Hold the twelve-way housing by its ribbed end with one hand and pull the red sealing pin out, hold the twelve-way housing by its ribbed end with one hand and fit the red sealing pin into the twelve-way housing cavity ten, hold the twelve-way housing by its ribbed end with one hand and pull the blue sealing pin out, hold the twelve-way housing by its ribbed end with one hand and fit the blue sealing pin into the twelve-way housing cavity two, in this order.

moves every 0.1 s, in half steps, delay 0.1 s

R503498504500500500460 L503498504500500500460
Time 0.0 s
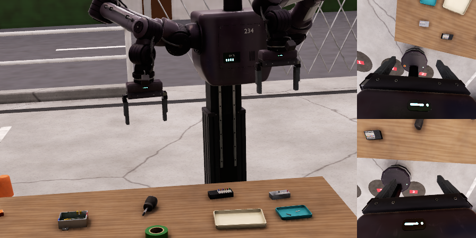C515 R469627713500600500402500480110e435541778 L574606709500600500402500480110e619529769

R515502491495490497460e510490490 L493508493496512501460
R533508471490472492460e517488482 L476520480490532502460e483504495
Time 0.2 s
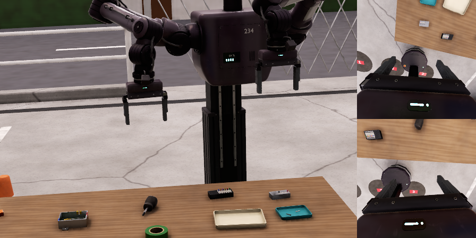C515 R470627713500600500402500479110e435541777 L573606708500600500402500481110e619529769

R556516454487454488500 L456534466483554506500e482510489
R577522438482438483460 L440546453477572509500e487520484
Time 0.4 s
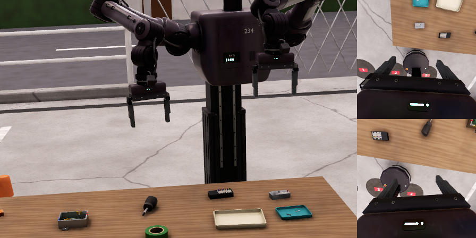C515 R474629709504600496406503466096e437539776 L570609705499600495400498497110e617529769

R589526433479428478467 L429552449474582513500e492528479
R591526437479426478500 L425552452473582518500e500536478
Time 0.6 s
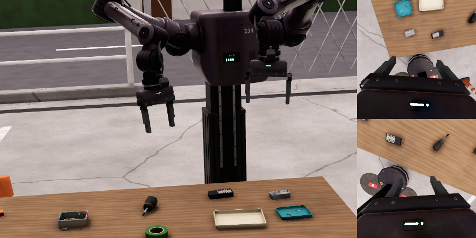C515 R483632701513599492418506443069e440539772 L562615700492599488404496526110e616531767

R589522445481426477500 L425552460471580520500e505542475
R586522452483424475500 L424552466472578524500e509548474
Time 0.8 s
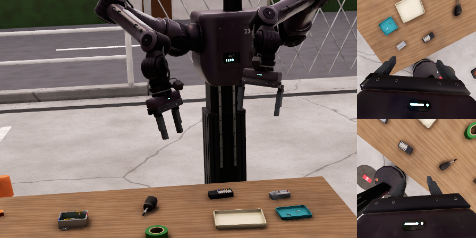C515 R493635694523597490438507422056e443540767 L554621694481597483417494555102e615535765

R584520459483424475500 L425550472473576528460e511558471
R577520468485426476500 L427550480474572532460e509566472
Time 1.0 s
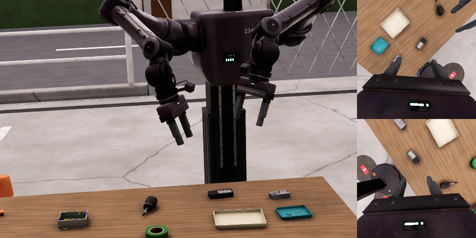C515 R500637690532594492457507410056e447540761 L547625691471594481432494573080e616539762

R567516478488432480500 L436542488476560531460
R553512487491444484500 L450534496479548529460
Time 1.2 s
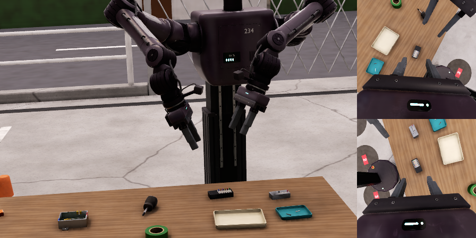C515 R510640686543590500491504401056e452542754 L537632688452586483460496592044e617546759

R536506495494462489500 L465522501486532523473
R520502500496478493500 L480512504493518514500
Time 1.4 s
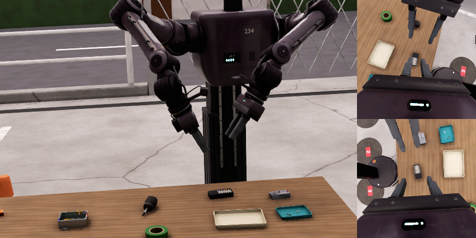C515 R515642684547588506510502401056e457544750 L532636687442580487476499597015e618552757

R509498502497490496500 L493502504495508507500
R503498504498496498500 L496500503
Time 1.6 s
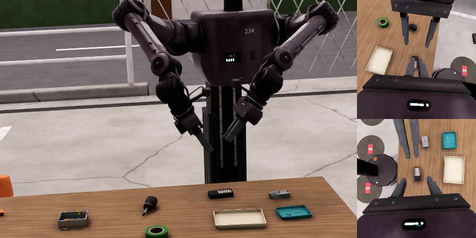C515 R517642684549587509517500401056e459544748 L531637687438577488481500598010e618555756

L500500502500502502500
R502500502500500500500
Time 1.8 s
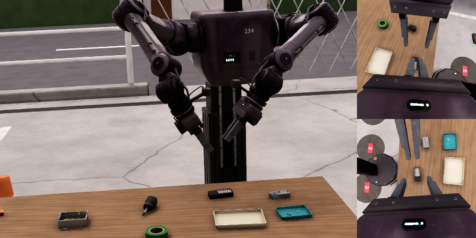C515 R517642684549587509518500402056e459544748 L530637687437577488482500598010e618556756

hold
hold
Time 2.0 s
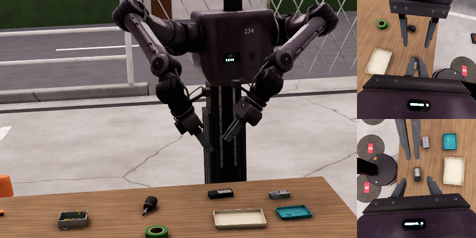C515 R517642684549587509518500402056e459545748 L530637687437577489482500598010e618557756

hold
hold
R501496504
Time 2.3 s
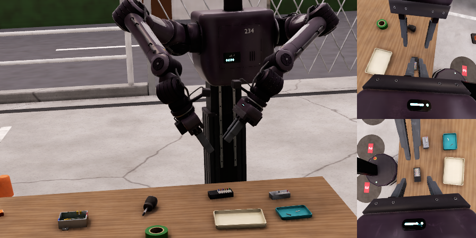C515 R517642684549587509518500402056e459545747 L530637687437577489482500598010e618557756

R501496506 L503496505
R501496506 L504496507
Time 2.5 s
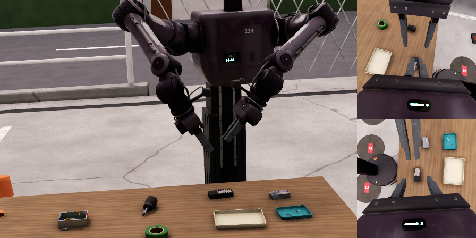C515 R517642684549587509518500402056e459545748 L530637687437577489482500598010e618557756

hold
hold
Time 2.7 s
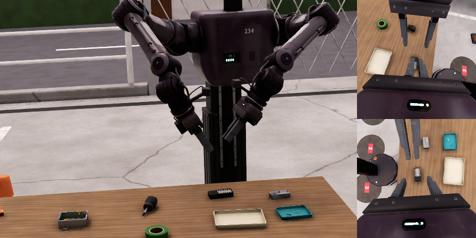C515 R517642684549587509518500402056e459544748 L530637688437577489482500598010e619556756

hold
R500500502 L500500502
R501510504e507516495 L501510504e494514499
R503524504e507532495 L503524504e496530499
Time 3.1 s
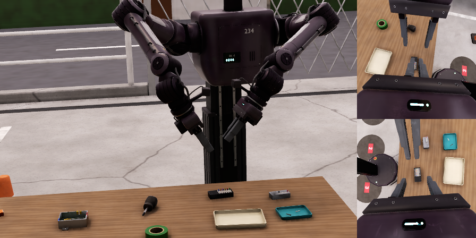C515 R517642684549587509518500402056e459544748 L530637688437577489482500598010e619556756

R503538504e505544493 L503538504e496544499
R502546502e506548491 L502548502e495550497
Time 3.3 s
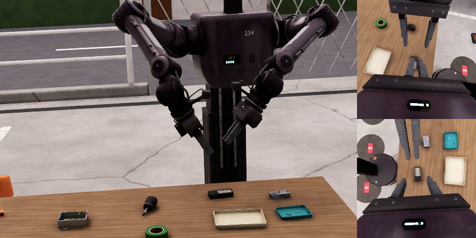C515 R517645684549587509518500402056e459547748 L530640688437577489482500598010e619559756

R500546502e506548491 L500546502e495550497
R500540502e505544493 L500540502e495546497
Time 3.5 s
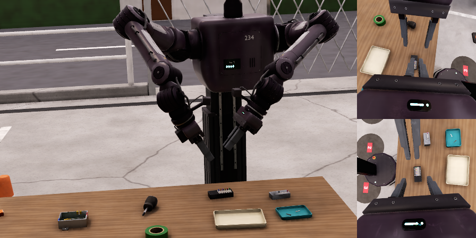C515 R517649684549587509518500402056e459552747 L531644688437577489482500598010e619564756

R501532504e505540495 L503532504e496540499
R501532504e507540495 L503532504e496540499
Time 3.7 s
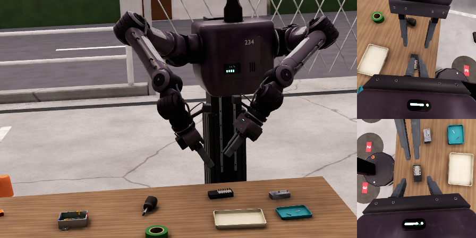C515 R517655684549587509518500402056e459557747 L530650688437577489482500598010e618569756

R501534504e507542495 L503536504e496542499
R500538502e507544495 L502538502e496544499
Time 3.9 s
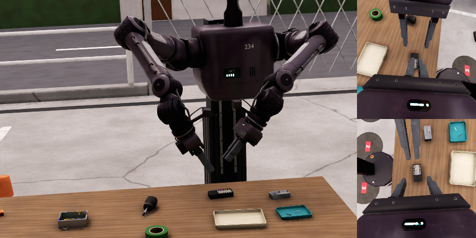C515 R517659684549587509518500402056e459561747 L530654688437577489482500598010e619572756

R502538502e505546495 L500538502e496546499
R502536502e505546495 L500538502e498546498
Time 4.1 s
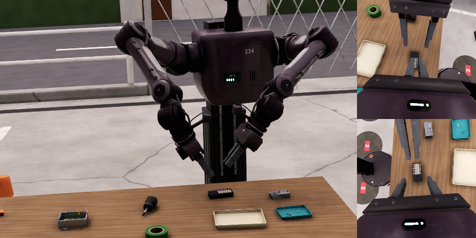C515 R517663684549587509518500402056e459565747 L531659688437577489482500598010e618577756

R500536502e505544495 L501536504e498544498
R501530504e505540497 L503530504e498540500
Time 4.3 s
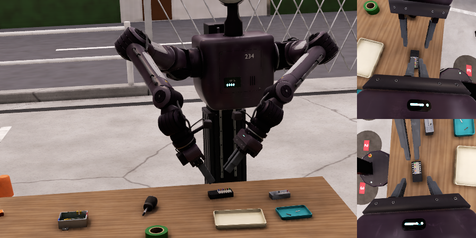C515 R517668684549587509518500402056e459570747 L530663688437577489482500598010e618581756

R501518504e504530499 L503518504e498528500
hold
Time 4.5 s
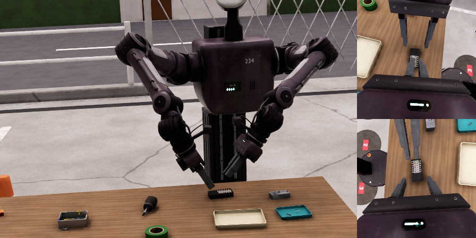C515 R517672684549587509518500402056e459574748 L530667688437577489482500598010e619585756

hold
hold
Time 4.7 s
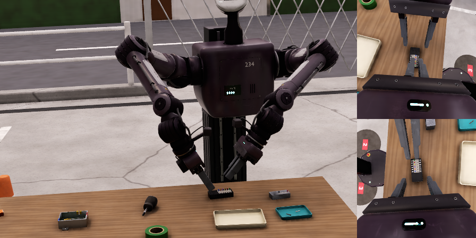C515 R517672684549587509518500402056e459575748 L531668688437577489482500598010e619587756

hold
hold
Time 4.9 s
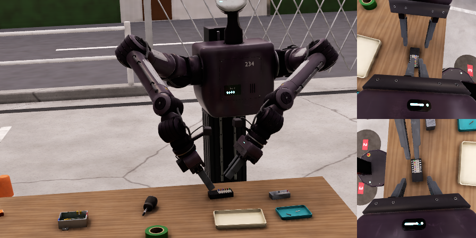C515 R517672684549587509518500402056e459575748 L531667688437577489482500598010e619586756

R509516502 L496514499
R517530503 L493526497
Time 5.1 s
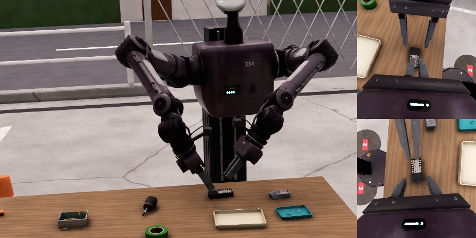C515 R517672684549587509518500402056e459575748 L531668688437577489482500598010e619586756

R515532501 L494526499
R511524502 L496518501
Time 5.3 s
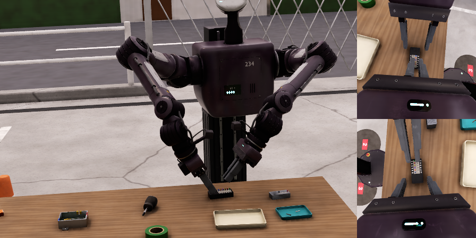C515 R519676685549587509518500402056e460577746 L530671687437577489482500598010e617589756

R507516505 L500510502
R503508504 L501504504
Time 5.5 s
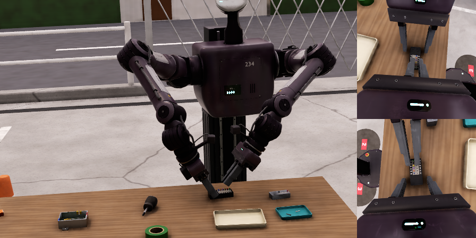C515 R520679684549587509518500402056e461578745 L529673687437577489482500598010e616590755

hold
hold
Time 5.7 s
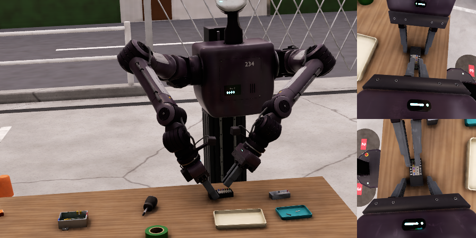C515 R520680684549587509518500402056e461579745 L529674687437577489482500598010e616591755

R502500502500500500460
R503500504500500500460 L503500504
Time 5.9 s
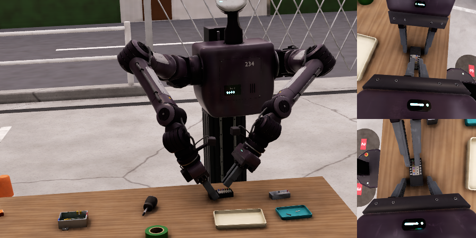C515 R520680684549587509518500402056e461579745 L529674687437577489482500598010e616591755

R501498504500500500460
hold
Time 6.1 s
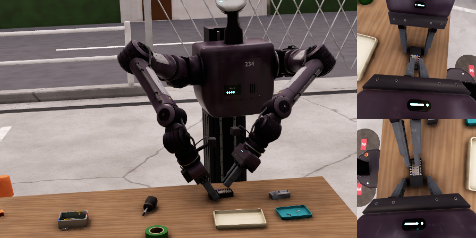C515 R520681684549587509518500402056e461579745 L529674687437577489482500598010e616591755

hold
R500498502500500500460
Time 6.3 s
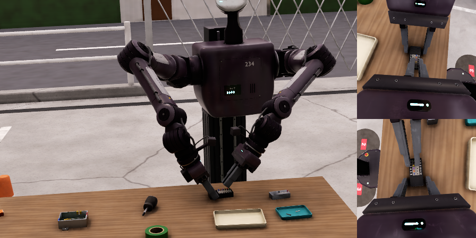C515 R520681684549587509518500402042e461579745 L529674687437577489482500598010e616591755

R502498502500500500465
hold
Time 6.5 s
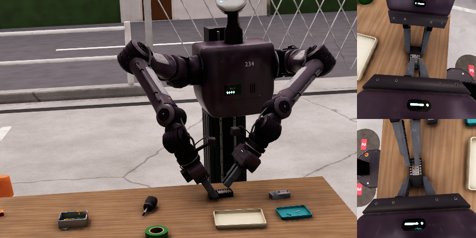C515 R520680684549587509518500402034e461579745 L529674687437577489482500598010e616591755

R501500504
R499508506
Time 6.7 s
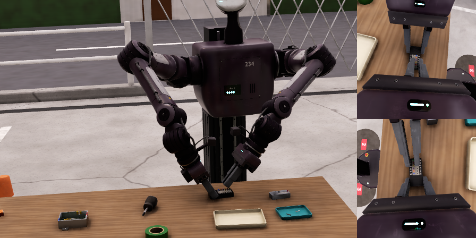C515 R520680684549586509518500402034e461579745 L529674687437577489482500598010e616591755

R499514506
R499518506
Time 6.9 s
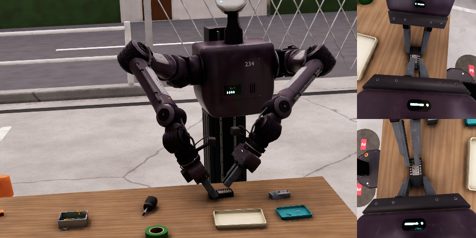C515 R520681684550586509518500402034e461579745 L529674687437577489482500598010e616591755

hold
hold
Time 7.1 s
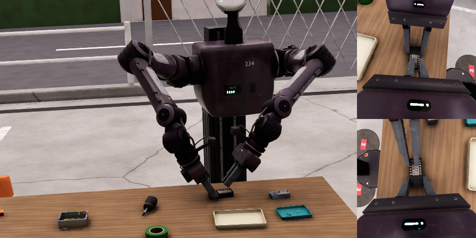C515 R520681684550586509518500402034e461580744 L529674687437577489482500598010e616591755

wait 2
R499518506500500502500 L500500498
hold
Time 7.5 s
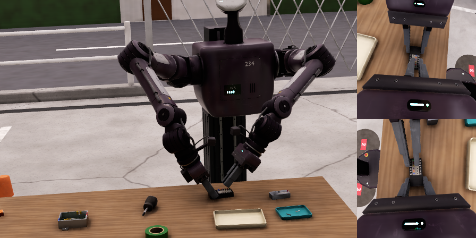C515 R520681684550586509518500402034e461580744 L529674687437577489482500598010e616591755

hold
L502498500
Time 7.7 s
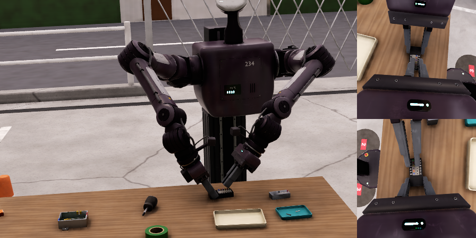C515 R520681684550586509518500402034e461580744 L529674687437577489482500598010e616591755

hold
hold
hold
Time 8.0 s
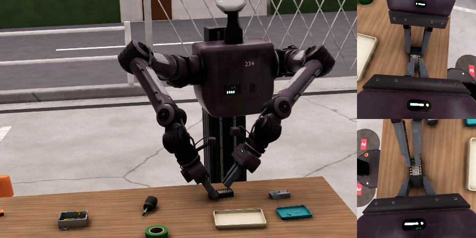C515 R520681684550586509519500402034e461580744 L529674687437577489482500598010e616591755

hold
hold
L502506502
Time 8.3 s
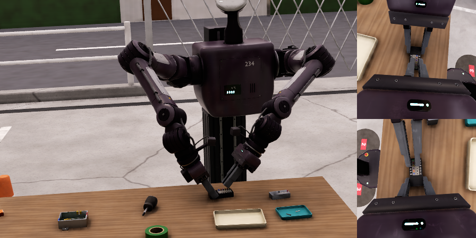C515 R520681684550586509519500402034e461580744 L529674687437577489482500598010e616591755

L502510502
L502510502
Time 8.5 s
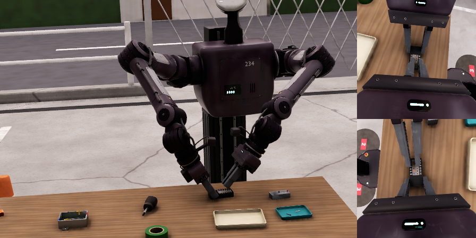C515 R520681684550586509519500402034e461580744 L529675687437577489482500598010e616592755

L500506502
hold
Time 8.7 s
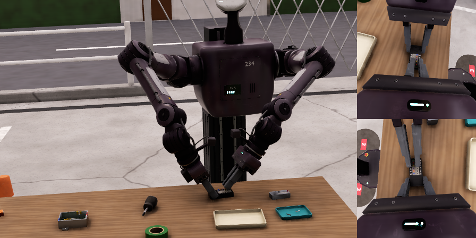C515 R520681684550586509519500402034e461580744 L529676687437577489482500598010e616592755

hold
L502498502500500500497
hold
L502500500498500500497
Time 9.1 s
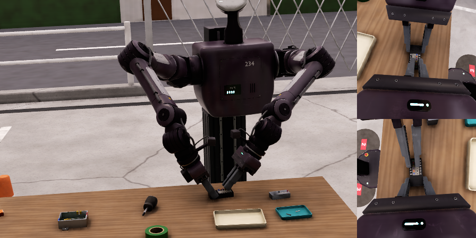C515 R520681684550586509519500402034e461580744 L529676687437577489482500598010e616593755

L500500500
L500500502500500500497
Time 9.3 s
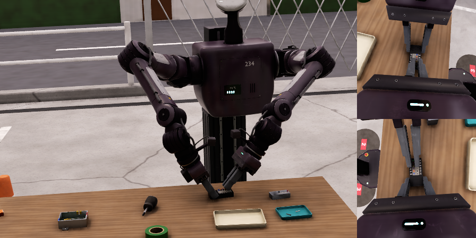C515 R520681684550586509519500402034e461580744 L529676687437577488482501598003e616593755

hold
L500498502500500500497
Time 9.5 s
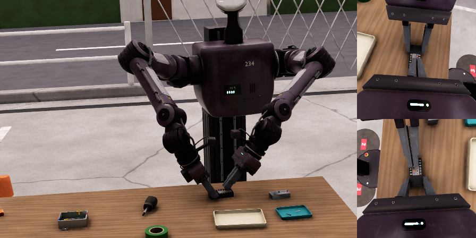C515 R520681684550586509519500402034e461580744 L529676687437577488482500598002e616593755

hold
hold
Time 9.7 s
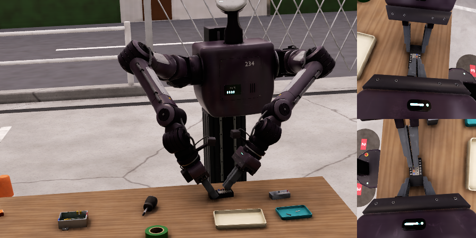C515 R520681684550586509519500402034e461580744 L529676687437577488482501598002e616593755

L500498502500500502504
hold
L500498502500500500500
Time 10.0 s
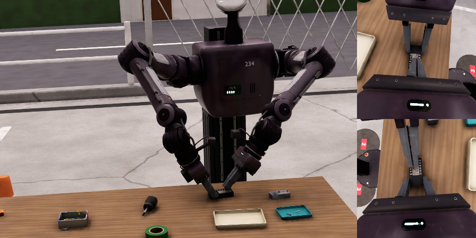C515 R520681684550586509519500402034e461580744 L529676687437576488482500598002e616593755

hold
hold
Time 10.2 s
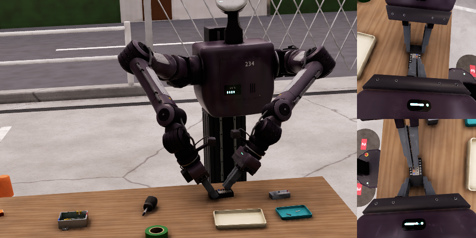C515 R520681684550586509519500402034e461580744 L529676687437577488482501598002e616593755

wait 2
L500494500
L500490500
L500484502
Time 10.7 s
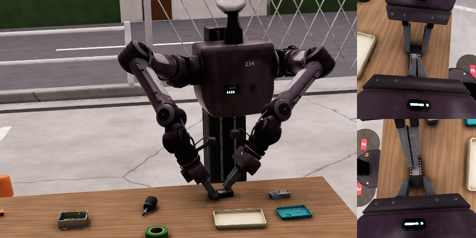C515 R520681684550586509519500402034e461580744 L529676687437577488482500598002e616592755

L500482502
L502482502
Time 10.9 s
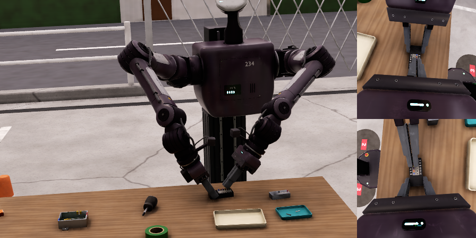C515 R520681684550586509519500402034e461580744 L529675687437577488482500598002e616592755

L502484500
L495486495
